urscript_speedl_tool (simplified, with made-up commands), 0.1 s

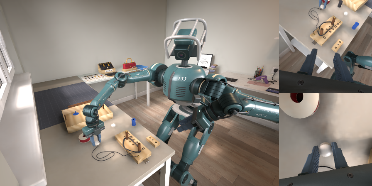R -269 577 636, 0 100 0, 68 0 73, 28. L 170 377 502, -68 66 31, 41 -1 91, 38. Base. Camera 604, -1 39 92, 100 3 0

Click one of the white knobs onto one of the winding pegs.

right: speedl(in_tool([-0.018, 0.027, -0.215, 0.00, 0.00, 0.00]), a=5)
right: rq_move(255)
left: speedl(in_tool([0.000, 0.000, 0.000, 0.00, 0.00, 0.00]), a=5)
left: rq_move(167)
set_base([0.000, 0.000, 0.00])
